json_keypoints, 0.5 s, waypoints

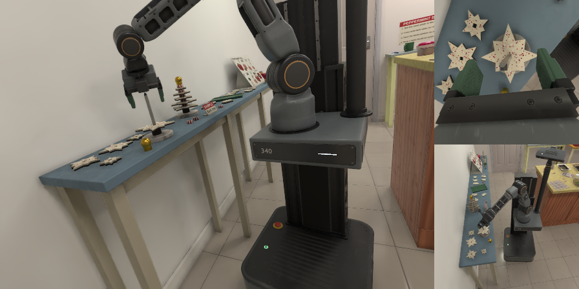R 296 -398 1002, -32 -40 -86, -78 62 0, 85. Base. Camera 752 226 1042, -74 -60 -32, -57 80 -20
{"arm": {"points": [333.8, -350.0, 1105.5, 336.9, -431.0, 1002.6, 254.9, -365.6, 1002.1]}, "base": [0.0, 0.0, 0.000]}

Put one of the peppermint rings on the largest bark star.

{"arm": {"points": [242.6, -362.9, 1116.7, 242.8, -454.4, 1023.0, 156.8, -394.3, 1022.9]}, "base": [0.1, 0.0, -0.001]}
